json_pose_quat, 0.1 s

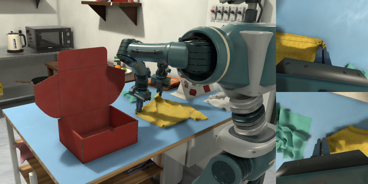R 605 -159 42, 17 -11 -98, -86 -50 -9, 4. L 530 62 25, 9 2 -100, 99 4 9, 3. Base. Camera -428 869 570, 72 -60 -33, -63 -78 3
{"right": {"position": [0.605, -0.159, 0.042], "rotation": [0.004, 0.859, -0.502, 0.100], "gripper": 0.004}, "left": {"position": [0.530, 0.062, 0.025], "rotation": [0.027, 0.692, 0.721, 0.039], "gripper": 0.003}, "base": [0.000, 0.000, 0.000]}

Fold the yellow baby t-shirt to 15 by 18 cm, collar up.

{"right": {"position": [0.598, -0.160, 0.054], "rotation": [-0.024, 0.839, -0.534, 0.105], "gripper": 0.000}, "left": {"position": [0.527, 0.062, 0.031], "rotation": [0.045, 0.690, 0.720, 0.058], "gripper": 0.000}}
